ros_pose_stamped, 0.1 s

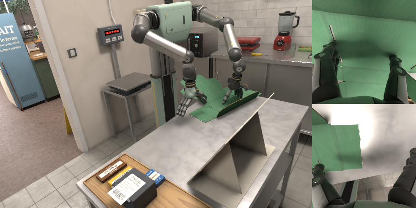R 566 -258 918, 11 1 -99, 2 -100 0, 126, tips 0 -102 125, 23 102 129, 0 103 129, -23 102 129. L 573 75 880, -20 3 -98, 2 -100 -3, 126, tips 0 75 145, 23 -74 147, 0 -74 147, -23 -74 147. Base. Camera 1394 -991 1516, -78 45 -44, 55 83 -11
right_pose: {position: {x: 0.5662, y: -0.2575, z: 0.9183}, orientation: {x: -0.998, y: -0.012, z: -0.055, w: 0.003}}
right_gripper: {position: 0.1261}
right_thumb: {thumb_x: 0.0000, thumb_y: -0.1016, thumb_z: 0.1252}
right_index: {index_x: 0.0230, index_y: 0.1025, index_z: 0.1285}
right_middle: {middle_x: 0.0000, middle_y: 0.1026, middle_z: 0.1286}
right_ring: {ring_x: -0.0230, ring_y: 0.1024, ring_z: 0.1287}
left_pose: {position: {x: 0.5731, y: 0.0746, z: 0.8802}, orientation: {x: -0.995, y: -0.011, z: 0.102, w: 0.015}}
left_gripper: {position: 0.1261}
left_thumb: {thumb_x: 0.0000, thumb_y: 0.0752, thumb_z: 0.1451}
left_index: {index_x: 0.0230, index_y: -0.0738, index_z: 0.1469}
left_middle: {middle_x: 0.0000, middle_y: -0.0736, middle_z: 0.1467}
left_ring: {ring_x: -0.0230, ring_y: -0.0736, ring_z: 0.1467}
base: {forward: 0.0000, left: 0.0000, turn_left: 0.000}

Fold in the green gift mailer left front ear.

right_pose: {position: {x: 0.6169, y: -0.2748, z: 0.9138}, orientation: {x: -0.995, y: -0.012, z: -0.097, w: 0.000}}
right_gripper: {position: 0.1258}
right_thumb: {thumb_x: 0.0000, thumb_y: -0.1029, thumb_z: 0.1240}
right_index: {index_x: 0.0230, index_y: 0.1027, index_z: 0.1286}
right_middle: {middle_x: 0.0000, middle_y: 0.1026, middle_z: 0.1287}
right_ring: {ring_x: -0.0230, ring_y: 0.1026, ring_z: 0.1288}
left_pose: {position: {x: 0.5711, y: 0.0735, z: 0.8723}, orientation: {x: -0.994, y: -0.006, z: 0.109, w: 0.001}}
left_thumb: {thumb_x: 0.0000, thumb_y: 0.0723, thumb_z: 0.1458}
left_index: {index_x: 0.0230, index_y: -0.0539, index_z: 0.1523}
left_middle: {middle_x: 0.0000, middle_y: -0.0740, middle_z: 0.1466}
left_ring: {ring_x: -0.0230, ring_y: -0.0735, ring_z: 0.1469}
base: {forward: 0.0001, left: 0.0000, turn_left: 0.000}
